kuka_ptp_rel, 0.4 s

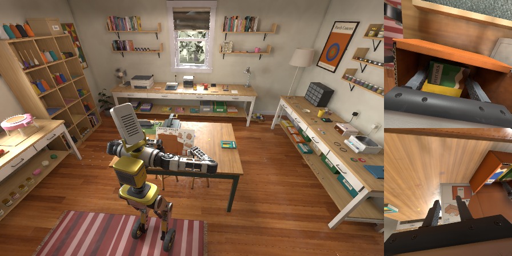R joints 69 79 -90 120 62 -38 21, 445 -268 150, 53 31 -79, -51 86 0, 38. L joints 57 21 -84 91 59 -84 -9, 405 51 25, 0 0 -100, 98 19 0, 83. Torso joints 434. Base. Camera -634 -618 1234, 79 25 -56, 31 -95 0

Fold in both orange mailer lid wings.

R: PTP_REL {A1 0.89, A2 -1.11, A3 -0.22, A4 -2.54, A5 7.33, A6 1.82, A7 -11.47}
L: PTP_REL {A1 1.65, A2 0.63, A3 1.27, A4 2.62, A5 1.60, A6 -2.67, A7 0.99}
L: GRIP(93.9)
